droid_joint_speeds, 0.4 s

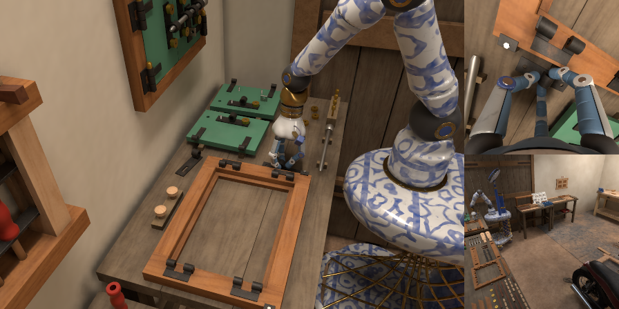R joints -23 21 -29 131 38 37 -33, 401 33 826, 1 21 -98, 100 -5 0, 18, tips 0 -12 147, 20 11 147, -15 8 147. Torso joints 464. Base. Camera 275 882 1557, 24 -73 -64, -95 -30 -1

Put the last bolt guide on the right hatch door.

[0.00, 0.00, 0.00, 0.00, 0.00, 0.00, 0.00, 0.92, 0.000, 0.007, -0.002, -0.009, -0.005, -0.002, 0.010, -0.005, -0.005, 0.000, 0.000, 0.000, 0.000]
